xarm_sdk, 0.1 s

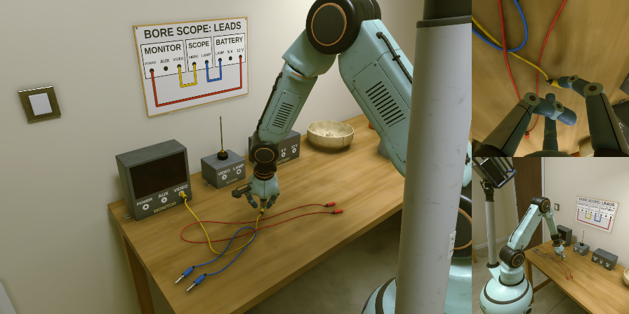R 455 22 35, 22 -15 -96, 78 -57 27, 31, tips 0 29 102, 20 11 146, -17 9 146. Base. Camera -180 545 629, 74 -50 -45, -57 -82 -3
arm.set_servo_cartesian([454.7, 21.6, 34.9, 164.4, -0.5, 54.0])
arm.set_gripper_position(188)
arm.move_thumb(0.0, 28.9, 102.2)
arm.move_index(20.4, 10.9, 146.4)
arm.move_middle(-16.6, 9.4, 146.4)
base.move(0.0, 0.0, 0.0)

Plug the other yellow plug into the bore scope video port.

arm.set_servo_cartesian([454.1, 21.1, 19.1, 164.5, -0.7, 55.2])
arm.set_gripper_position(184)
arm.move_thumb(0.0, 28.3, 101.7)
arm.move_index(21.0, 11.1, 146.1)
arm.move_middle(-16.9, 9.2, 146.5)
base.move(0.1, 0.0, 0.0)
